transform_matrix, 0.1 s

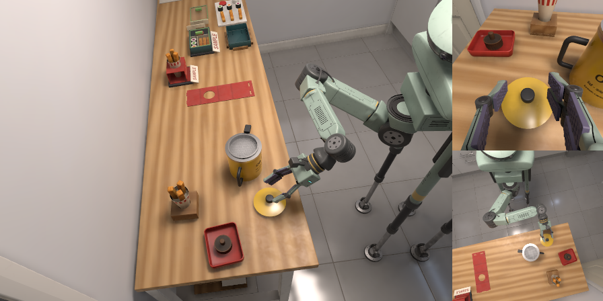R 678 280 87, 77 23 -59, 29 -96 0, 61. Base. Camera 688 785 976, 14 -59 -79, -99 -8 -12
matrix: 0.566 0.291 0.771 0.678 0.172 -0.957 0.235 0.280 0.806 0.000 -0.592 0.087; gripper: 0.061
base: 0.000 0.000 0.000

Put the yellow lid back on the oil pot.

matrix: 0.567 0.291 0.771 0.683 0.172 -0.957 0.234 0.281 0.806 0.000 -0.592 0.084; gripper: 0.046
